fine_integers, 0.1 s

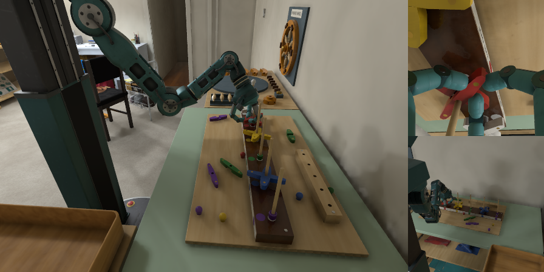R 558 121 71, 14 14 -98, -70 72 0, 19, tips 0 -19 136, 14 8 136, -15 9 136. Base. Camera 476 -694 476, -10 85 -51, 99 11 -1
55800,12108,7058,-11147,27355,1084,1863,0,-1892,13613,1420,820,13601,-1518,876,13588,0,0,0

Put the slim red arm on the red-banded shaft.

55805,12112,6750,-11137,27349,1084,379,0,-1693,13467,1421,621,13567,-1415,574,13402,-1,0,-1
